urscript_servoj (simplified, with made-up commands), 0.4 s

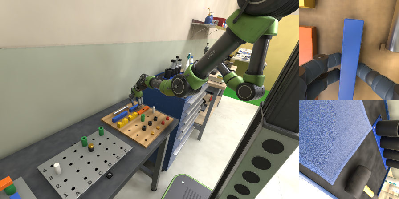R joints 31 -21 137 0 -108 -1, 382 -396 1094, 65 -37 -67, 58 -34 74, 126, tips 0 -75 146, 12 74 147, -12 74 147. L joints -25 25 54 -23 -44 -143, 623 4 891, 0 0 -100, 100 0 0, 15, tips 0 16 145, 12 -16 147, -12 -16 147. Torso joints 802. Base. Camera 80 728 1439, 45 -76 -47, -82 -56 11
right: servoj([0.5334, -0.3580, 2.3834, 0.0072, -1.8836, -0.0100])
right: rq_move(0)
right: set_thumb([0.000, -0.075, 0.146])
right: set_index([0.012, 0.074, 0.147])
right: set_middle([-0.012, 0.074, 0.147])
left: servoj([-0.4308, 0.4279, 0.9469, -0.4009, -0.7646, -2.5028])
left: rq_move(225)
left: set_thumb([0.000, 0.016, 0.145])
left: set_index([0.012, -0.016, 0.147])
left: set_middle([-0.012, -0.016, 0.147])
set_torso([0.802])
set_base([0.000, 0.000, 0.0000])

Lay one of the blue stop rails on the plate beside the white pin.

right: servoj([0.5340, -0.3591, 2.3842, 0.0072, -1.8830, -0.0106])
left: servoj([-0.4311, 0.4113, 1.0121, -0.3830, -0.8088, -2.5284])
left: rq_move(254)
left: set_thumb([0.000, 0.000, 0.139])
left: set_index([0.012, -0.003, 0.142])
left: set_middle([-0.012, -0.004, 0.142])
set_base([0.000, 0.000, -0.0002])
